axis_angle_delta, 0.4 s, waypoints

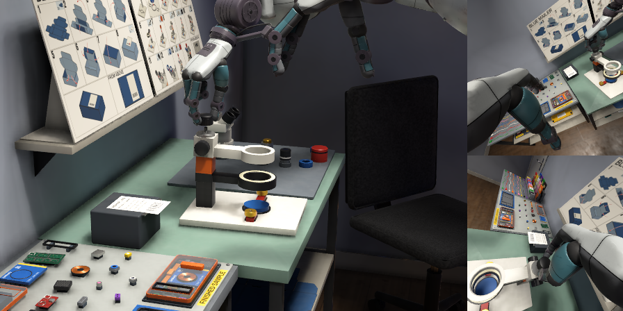R 864 78 232, 0 0 -100, 57 82 0, 15, tips 21 33 153, 23 82 155, 9 56 79. L 567 444 427, 0 0 -100, -100 0 0, 119, tips 22 14 152, 30 -130 154, 6 -130 154. Base. Camera 435 1716 662, 21 -93 -30, -98 -22 1

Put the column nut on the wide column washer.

right position: 0.0 0.0 -0.2; gripper: 0.1; thumb: 0.0 0.8 -0.2; index: 0.1 -0.8 -0.2; middle: 0.0 -0.1 0.1
left position: 0.0 0.0 0.0; rotation: 0.41 0.73 0.55 0.2
base: 0.0 0.0 0.0
